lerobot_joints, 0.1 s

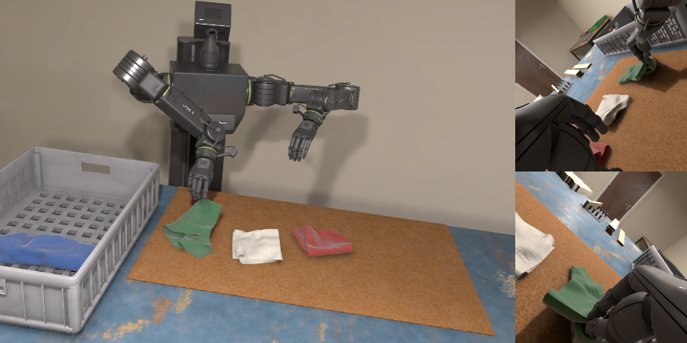R joints 119 15 -130 113 58 -73 126, 537 -69 80, 20 -7 -98, 92 -33 21, 0, tips 13 33 105, 17 43 106, 2 38 105, -10 39 102, -23 40 92. L joints 94 83 -82 129 92 -53 8, 444 233 177, 13 -12 -99, -75 63 -17, 40, tips 13 -13 104, 18 -66 105, 3 -65 105, -11 -66 102, -23 -68 92. Torso joints 620. Base. Camera 1890 -299 807, -88 25 -41, 23 97 10
{"right_j1.pos": 118.7, "right_j2.pos": 14.8, "right_j3.pos": -130.0, "right_j4.pos": 112.6, "right_j5.pos": 57.6, "right_j6.pos": -73.4, "right_j7.pos": 126.2, "right_grip.pos": 0, "right_thumb_x.pos": 13.4, "right_thumb_y.pos": 32.9, "right_thumb_z.pos": 105.0, "right_index_x.pos": 17.4, "right_index_y.pos": 43.0, "right_index_z.pos": 105.7, "right_middle_x.pos": 2.2, "right_middle_y.pos": 38.3, "right_middle_z.pos": 105.3, "right_ring_x.pos": -10.1, "right_ring_y.pos": 38.5, "right_ring_z.pos": 102.5, "right_little_x.pos": -23.5, "right_little_y.pos": 39.7, "right_little_z.pos": 92.1, "left_j1.pos": 94.1, "left_j2.pos": 82.9, "left_j3.pos": -81.8, "left_j4.pos": 128.7, "left_j5.pos": 92.5, "left_j6.pos": -52.6, "left_j7.pos": 8.0, "left_grip.pos": 50, "left_thumb_x.pos": 12.7, "left_thumb_y.pos": -12.9, "left_thumb_z.pos": 104.4, "left_index_x.pos": 18.0, "left_index_y.pos": -65.6, "left_index_z.pos": 105.0, "left_middle_x.pos": 3.3, "left_middle_y.pos": -65.4, "left_middle_z.pos": 105.3, "left_ring_x.pos": -10.7, "left_ring_y.pos": -66.3, "left_ring_z.pos": 102.4, "left_little_x.pos": -23.2, "left_little_y.pos": -67.7, "left_little_z.pos": 91.8, "t1.pos": 620.2, "forward.pos": 0.0, "left.pos": 0.0, "turn_left.pos": 0.0}

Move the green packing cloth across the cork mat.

{"right_j1.pos": 116.3, "right_j2.pos": 13.9, "right_j3.pos": -129.6, "right_j4.pos": 114.8, "right_j5.pos": 58.7, "right_j6.pos": -73.7, "right_j7.pos": 128.9, "right_grip.pos": 0, "right_thumb_x.pos": 15.8, "right_thumb_y.pos": 56.8, "right_thumb_z.pos": 94.3, "right_index_x.pos": 16.4, "right_index_y.pos": 28.3, "right_index_z.pos": 99.2, "right_middle_x.pos": 3.7, "right_middle_y.pos": 33.3, "right_middle_z.pos": 102.1, "right_ring_x.pos": -10.2, "right_ring_y.pos": 38.6, "right_ring_z.pos": 102.5, "right_little_x.pos": -23.4, "right_little_y.pos": 40.5, "right_little_z.pos": 92.0, "left_j1.pos": 94.2, "left_j2.pos": 82.9, "left_j3.pos": -81.7, "left_j4.pos": 128.7, "left_j5.pos": 92.5, "left_j6.pos": -52.7, "left_j7.pos": 8.0, "left_grip.pos": 50, "left_thumb_x.pos": 12.7, "left_thumb_y.pos": -13.0, "left_thumb_z.pos": 104.4, "left_index_x.pos": 17.8, "left_index_y.pos": -65.1, "left_index_z.pos": 105.8, "left_middle_x.pos": 3.4, "left_middle_y.pos": -65.8, "left_middle_z.pos": 105.1, "left_ring_x.pos": -10.1, "left_ring_y.pos": -66.5, "left_ring_z.pos": 101.8, "left_little_x.pos": -22.9, "left_little_y.pos": -67.7, "left_little_z.pos": 91.9, "t1.pos": 619.3, "forward.pos": 0.0, "left.pos": 0.0, "turn_left.pos": 0.0}
